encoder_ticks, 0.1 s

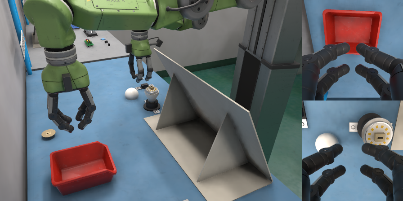R joints -36 -5 32 83 126 140 53, 400 37 120, 0 0 -100, -34 94 0, 26, tips 18 -21 147, 18 21 146, -18 19 146, -18 -19 146. L joints 23 23 50 23 41 -120 34, 582 414 186, 0 0 -100, -96 -28 0, 8, tips 18 12 147, 18 -12 147, -18 -12 147, -18 12 146. Torso joints 840. Base. Camera 458 905 515, -10 -86 -50, -99 11 0
1636,1988,2414,2988,3483,3641,2645,26,18,-21,147,18,21,146,-18,19,146,-18,-19,146,2313,2315,2620,2311,2511,687,2430,8,18,12,147,18,-12,147,-18,-12,147,-18,12,146,840,0,0,2048

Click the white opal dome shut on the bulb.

1702,1989,2396,2982,3508,3603,2607,40,18,-30,147,18,30,146,-18,30,146,-18,-30,146,2313,2315,2619,2311,2510,688,2430,8,18,12,147,18,-13,147,-18,-12,147,-18,13,147,840,0,0,2048
